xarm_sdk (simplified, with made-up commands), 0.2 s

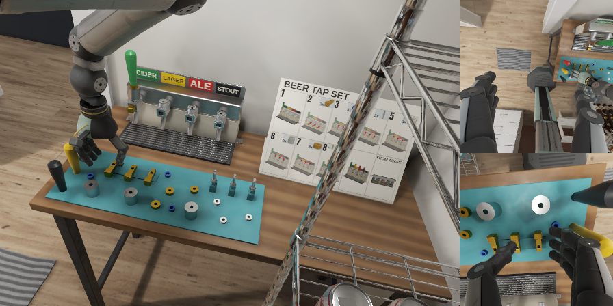R 438 -184 81, -1 0 -100, 0 100 0, 54, tips 0 -43 145, 23 29 147, 0 29 147, -23 29 147. L 537 145 543, 0 0 -100, 0 -100 0, 126, tips 0 76 145, 23 -74 147, 0 -74 147, -23 -74 147. Base. Camera -111 -552 671, 75 5 -66, 17 -98 12
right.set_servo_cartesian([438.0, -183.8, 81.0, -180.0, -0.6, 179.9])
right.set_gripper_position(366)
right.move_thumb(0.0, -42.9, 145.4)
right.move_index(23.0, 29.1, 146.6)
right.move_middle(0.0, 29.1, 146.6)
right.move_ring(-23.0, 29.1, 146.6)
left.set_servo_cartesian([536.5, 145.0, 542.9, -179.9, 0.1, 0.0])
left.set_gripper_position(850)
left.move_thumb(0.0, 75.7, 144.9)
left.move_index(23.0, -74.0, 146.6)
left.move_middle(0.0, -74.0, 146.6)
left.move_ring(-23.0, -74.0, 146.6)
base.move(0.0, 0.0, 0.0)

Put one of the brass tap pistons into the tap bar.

right.set_servo_cartesian([437.7, -184.0, 70.2, -180.0, -0.5, 179.9])
right.set_gripper_position(282)
right.move_thumb(0.0, -32.9, 145.4)
right.move_index(23.0, 24.1, 146.6)
right.move_middle(0.0, 24.1, 146.6)
right.move_ring(-23.0, 24.1, 146.6)
left.set_servo_cartesian([536.5, 144.9, 543.0, -179.9, 0.2, 0.0])
base.move(0.1, 0.0, 0.0)
